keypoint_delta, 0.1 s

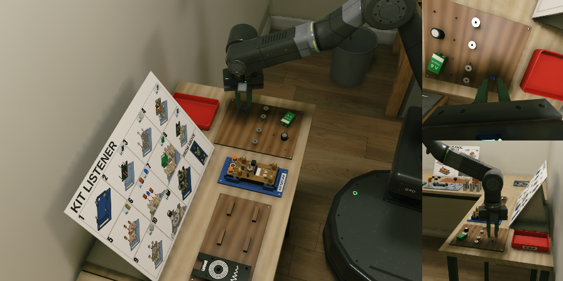R 25 951 905, 0 100 -1, -100 0 -3, 19. Camera 995, -6 78 63, 100 8 0

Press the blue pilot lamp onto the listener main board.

R500501499
